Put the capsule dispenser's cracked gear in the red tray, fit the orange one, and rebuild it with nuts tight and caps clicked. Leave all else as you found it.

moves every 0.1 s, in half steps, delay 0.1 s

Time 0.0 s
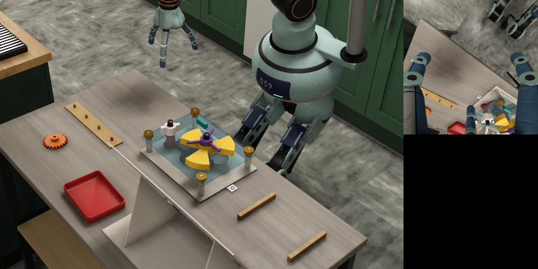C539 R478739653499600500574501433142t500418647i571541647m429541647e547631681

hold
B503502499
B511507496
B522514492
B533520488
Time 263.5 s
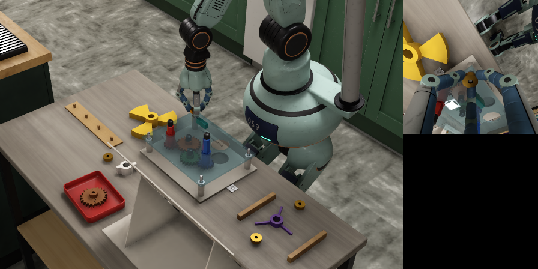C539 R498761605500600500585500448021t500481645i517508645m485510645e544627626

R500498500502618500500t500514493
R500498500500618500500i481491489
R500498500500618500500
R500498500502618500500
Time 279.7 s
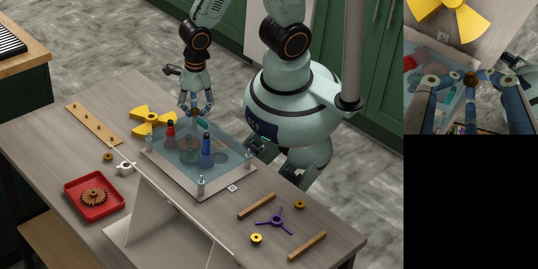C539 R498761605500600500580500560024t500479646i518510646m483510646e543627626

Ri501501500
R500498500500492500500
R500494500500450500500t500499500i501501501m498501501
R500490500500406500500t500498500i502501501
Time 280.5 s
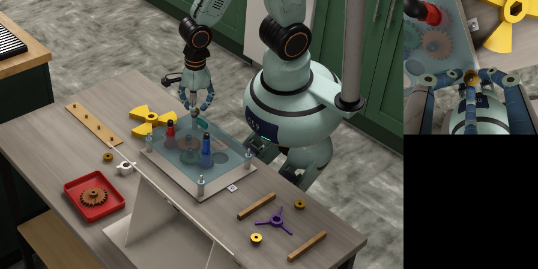C539 R498760605500600500500500600032t500476646i521512646m479512646e545627627

R500500500498384500500m499500500
R500500502498384500500
R500500500500382500500
R500500500500382500500
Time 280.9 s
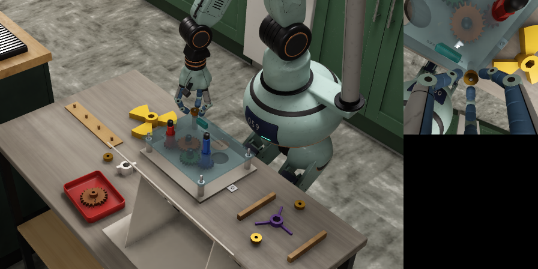C539 R498760605500600500422500563033t500476646i521512646m479512646e545627627

R500500500498384498500
R500500500498384498500
R500500500500382500500
R500500500500384500500
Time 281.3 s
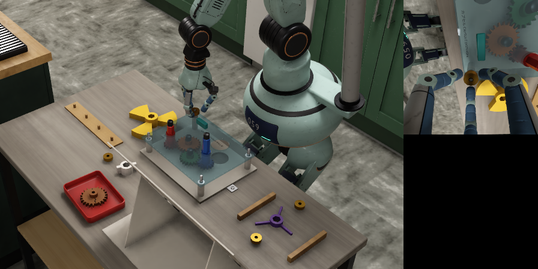C539 R498760605500600500402500479033t500476646i521512646m478512646e545627626

R500500500498382500500
R500500500498382500500
R500500500500384500500
R500500500500384500500
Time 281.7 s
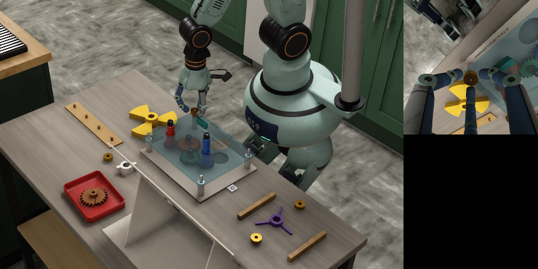C539 R498760605500600500455500411033t500476646i521512646m478512646e545627627

R500500500500382500500
R500500500498382500500
R500500500498382500500
R500500500500382500500
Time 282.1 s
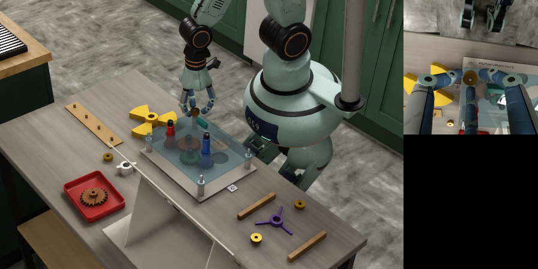C539 R498760605500600500541500409033t500476646i521512646m478512646e545627627

R500500500500382500500
R500500500500384500500t500505500i496497500m505497500
R500506500498384500500t500502500i499499500m502499500
R500510500498392500500t500506498i492495497m509495497
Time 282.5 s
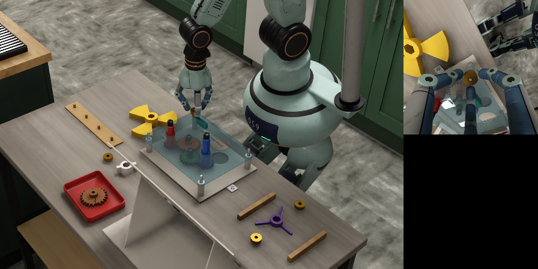C539 R498760605500600500597500475029t500478646i520511646m480511647e545627627

R500508500500434500500t500499500i496498500m504498500
R500502500500486500500m501500501
R500500500500542500500t500503499i497498499m505498498
R498500500500588500500t500511496i488493493m513493493
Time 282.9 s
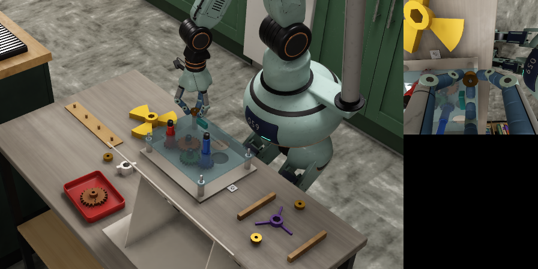C539 R499761605500600500600500508025t500478646i517510647m482510647e544627626

R498502500502608500500t500517493i481489488m520488487
R500500500502612500500m518486488
R500500500502610500500t500514493m517485489
R500500502502610500500i482490489m516486489
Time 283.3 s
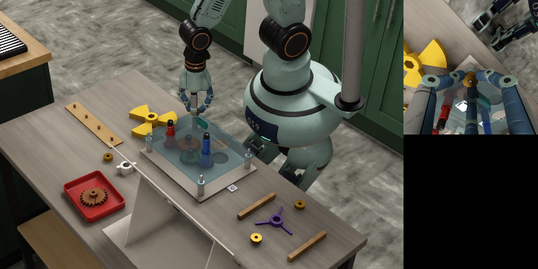C539 R498761605500600500576500434021t500481646i516509645m485511645e544627626

R500500502502612500500
R500500500500610500500m517486489
R500500502500610500500
R500500502502610500500
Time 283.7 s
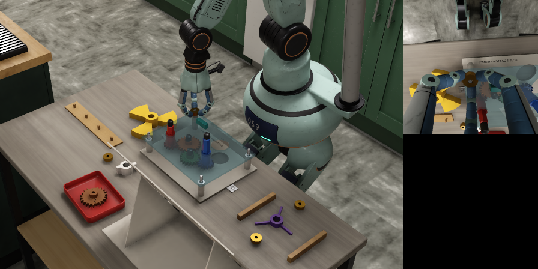C539 R498761605500600500501500400021t500481645i515509645m485511645e543627626

R500500500502610500500
R502498502500610500500
R502498502500612500500
R502502500502612500500i482492490
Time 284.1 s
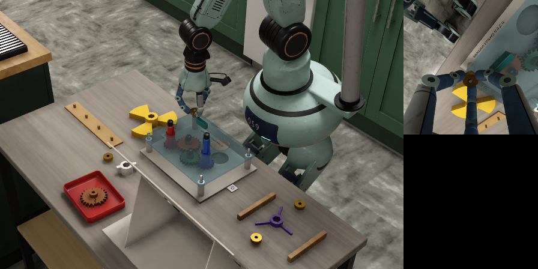C539 R498761605500600500426499433021t500481645i515509645m485511646e544627626

R502500500502610500500
R502498500500612500500
R502500500500612500500
R502500500500612500500
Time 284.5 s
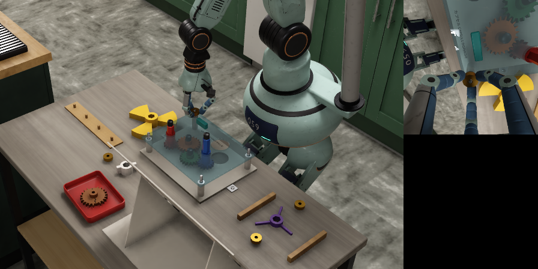C539 R498761605500600500402500521021t500481645i515509645m485511646e543627626

R502498500500612500500
R502500500500612500500t500514493m516485489
R500500498502610500500i480493489
R502500500502612500500i479497489m513482489
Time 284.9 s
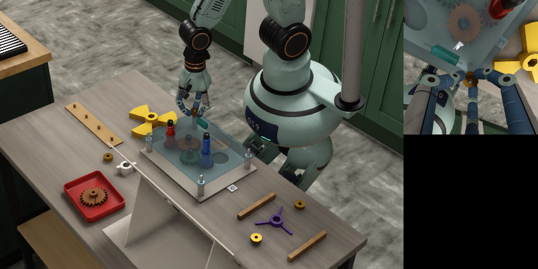C539 R498761605500600500442500582020t500482645i518504645m488513645e543627626

R502498500500612500500i478501490m511479490
R502498500500612500500i477503491m510477490
R502498500500612500500i476505491m509476490
R502498500502604500500i475507490
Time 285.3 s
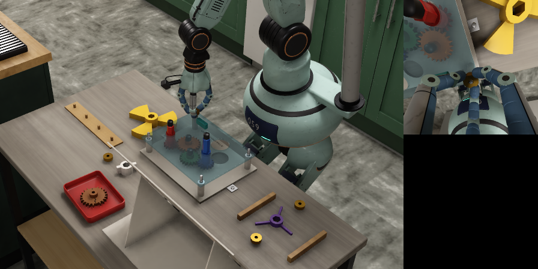C539 R498761605500600499532501595021t500482645i518500644m490517645e543627626

R504500500502566500500i476509491m507472489
R504500496500526500500t501514493i480503491m505472489
hold
Rt501515493i480504492
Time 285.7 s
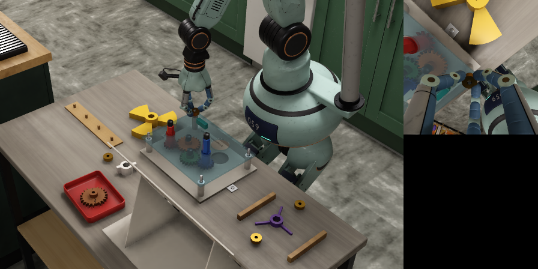C539 R498761606500600500558500582019t500482645i515505644m492517644e543627626

Rt501511495i486500494m505479493
Rt500504498i495501498m503495498
Rt500499500i501501500m499500500
Rt500497500i502502500m496501500
Rt500495500i502503500m494501501
Ri501503500
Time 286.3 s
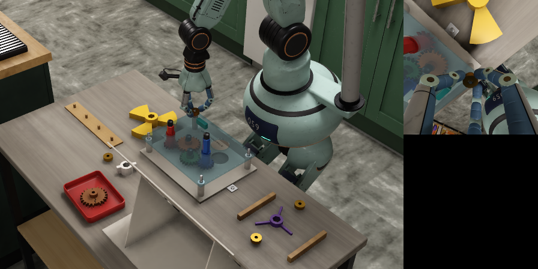C539 R498761605500600500558500581024t500480645i518505645m492519644e543627626

Rt500499500m497500500
hold
Ri499501499
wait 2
R500484500
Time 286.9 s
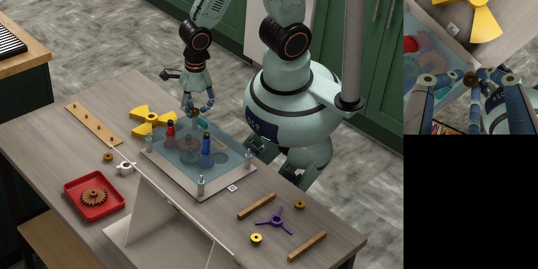C539 R498761605500600500558500581029t500477645i520508644m487519644e543627626

R500464500500494500500
R500450500500466500500i499500500
R500442500500432500500t500498501i502502501m495498501
R498436500500412500500t500497501i503504502m492496502
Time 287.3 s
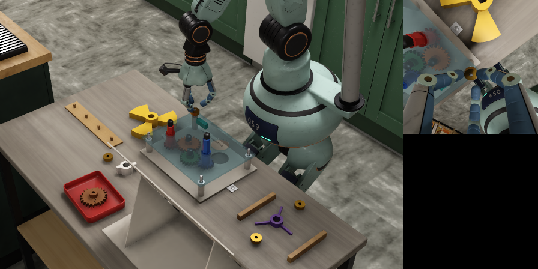C539 R498755605500600500548500588029t500477645i519508644m487519644e549626629

R494436498500402500500t500497501m492496502
R486450493500400498500t500497501i502503501m494497501
R477468486500400498500i502502501
R461490479498400498500
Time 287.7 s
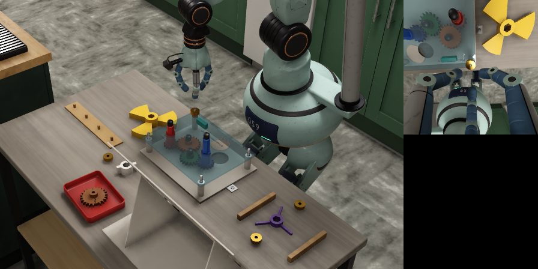C539 R497741605500600500479500598035t500474646i522512646m479515646e558624633

R450508472498400500500
R440522468500398500500
R436528465500398500500
R436532463498398500500
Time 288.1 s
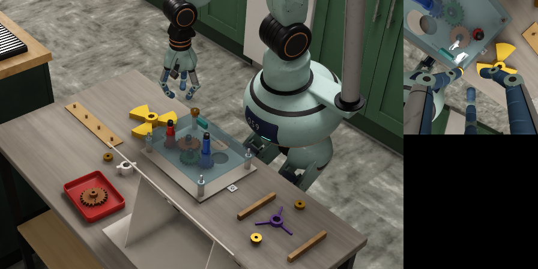C539 R486742599500600500417500555038t500473646i523513647m477514646e548626628

R436532463498396500500
R436530465498396502500
R434530465498396502500
R434530465498398500500
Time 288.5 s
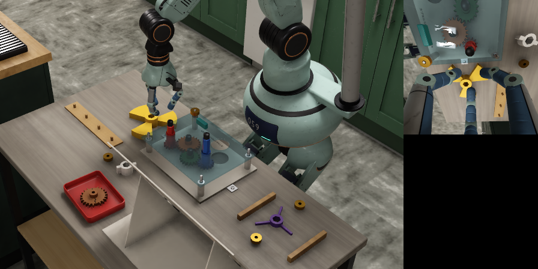C539 R472749591500600500402501479038t500473646i523513647m477514646e533632620

R436530465498398500500
R436530465498396502500
R436530465498396502500
R434530465498396502500
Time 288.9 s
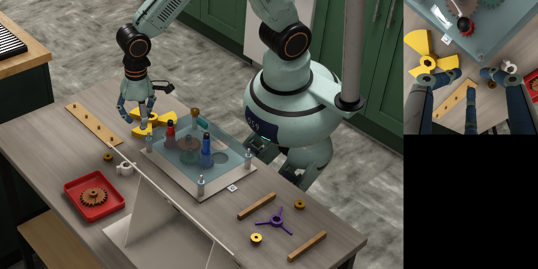C539 R458755583500600500445500416038t500473646i523513647m477514646e519640613

R436530465498398502500
R438530465500398500500
R440530468500404500500
R456528477498430502500
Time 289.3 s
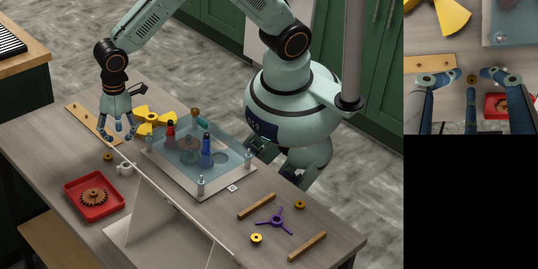C539 R443762575501600500521500402038t500473646i523513647m477514646e507651607

R473526486498456502500
R488514493500480502500
R498506498500494502500
hold
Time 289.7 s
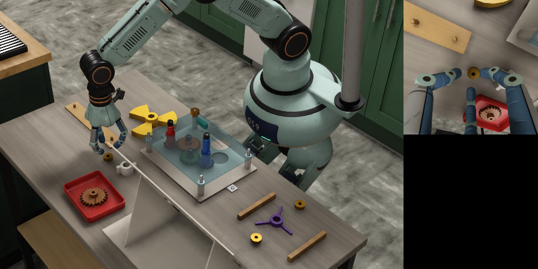C539 R437767572500600500555500417038t500473646i523513647m477514646e502658604

hold
R502510496
R503522492
R503528490
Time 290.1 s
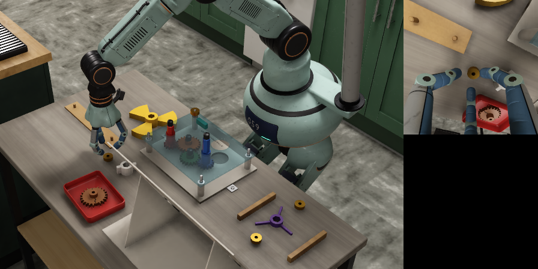C539 R437768571499600500556500417038t500473646i523513647m477514646e502658604

R503530492
R502528496
R502522498
R502512500
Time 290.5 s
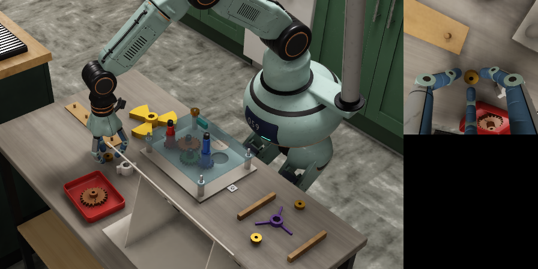C539 R437774570499600500556500417038t500473646i523513647m477514646e500661602

hold
hold
Rt500506500i495497500m504497500
Rt500512500i490494500m509494500
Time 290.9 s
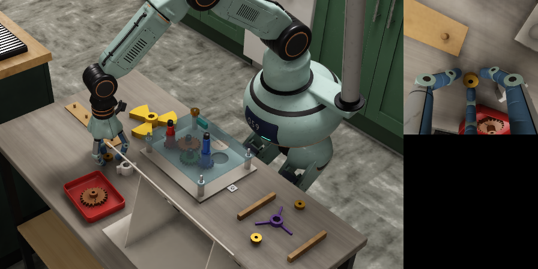C539 R437776570499600500556500417038t500473646i523513647m477514646e500662602

Rt500512500i490494500m509494500
Rt500502499i497498499m502498499
Rt500504497i493496495m506496496
R500502500t500508495i488493492m511493493
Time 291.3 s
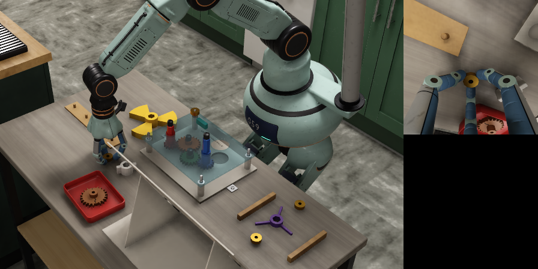C539 R437776570499600500556500417024t500481647i517510647m482510647e500662602

Rt500510495i487493493m513493494
Ri489494494m512494494
Ri489494495
hold
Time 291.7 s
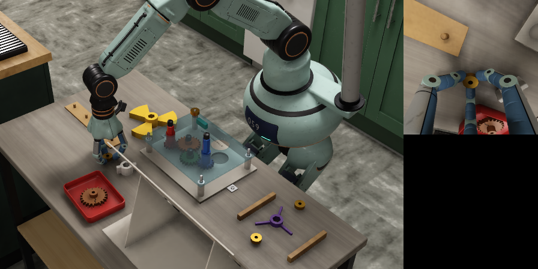C539 R437776570499600500556500417022t500482646i516509645m483510646e500662602

hold
R500480500500486500500
R506460502500464498500
R527440508500436498500
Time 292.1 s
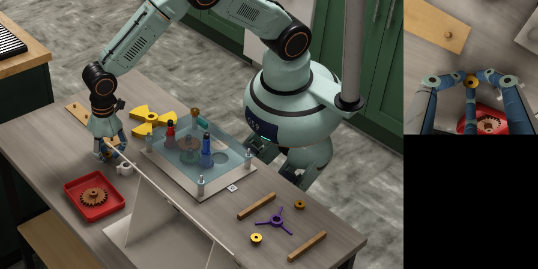C539 R437773570499600500562500422022t500482645i516509646m483510646e500661602

R551428516498412500500
R575434521498406500500
R590450527500408500500
R586460526500416498500
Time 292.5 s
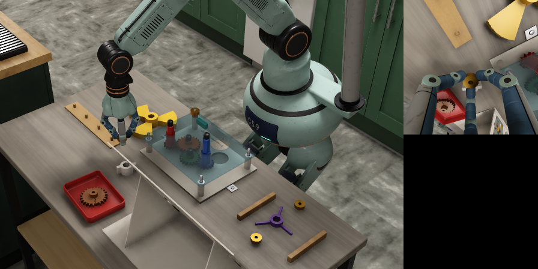C539 R450760573499600499597500475022t500482645i516509646m483510646e511649607

R576468524500428498500
R553486516500452498500
R529500508502472498500
R510504503
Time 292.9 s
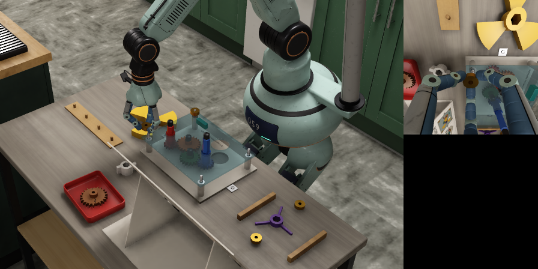C539 R465755578500600500597500523022t500482645i516509646m483510646e524638613

hold
R500500500500500500500
hold
R500502500
R498510500
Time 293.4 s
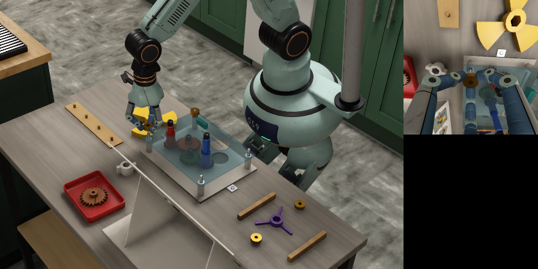C539 R466755578500600500597500524022t500482645i516509646m483510646e524638613

R498520500
R500524500
R500520500
R500512500t500508497i489493495m512494494
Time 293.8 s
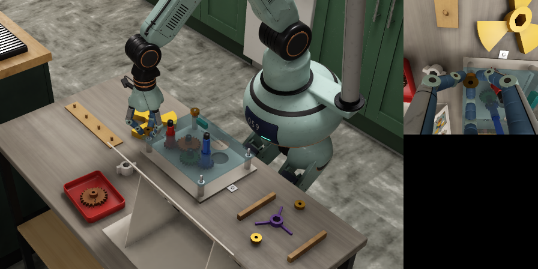C539 R466759578500600500597500524022t500482645i516509646m483510646e522639612

hold
hold
hold
R500500502500548500500
R500500502500598500500
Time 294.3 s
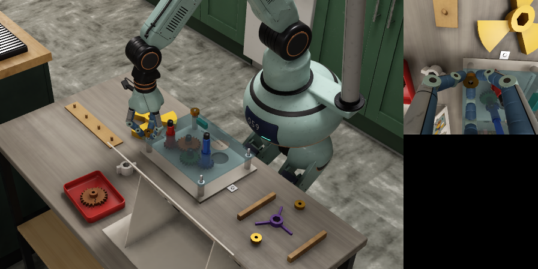C539 R466760578500600500597500524021t500482646i516509646m483510646e521640611

R500500502500614500500
R502500500502614500500
R502500500502616500500i488494494m512492494
R502500500502618502500
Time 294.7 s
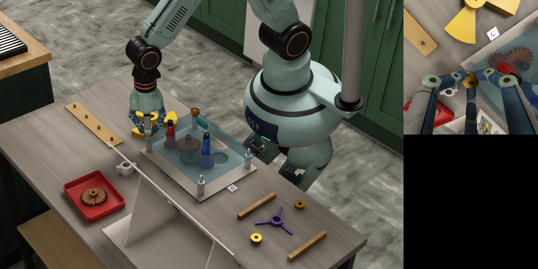C539 R466760578500600500585500447022t500482646i517509646m483511646e521640611

R502500500502616502500
R500500500500616500500
R500500500500618500500
R500500500500616500500
